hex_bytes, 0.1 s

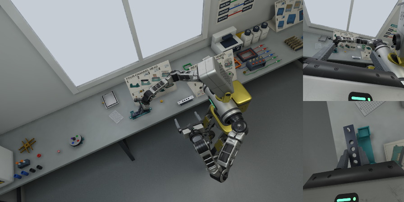R -321 1521 885, -47 86 -20, -40 0 92, 30. L 40 1070 559, -28 25 93, 96 -3 29, 110. Base. Camera 1629, -12 83 54, 99 15 0

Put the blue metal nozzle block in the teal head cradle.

800800800800800800FF4800800800800800800000800800800
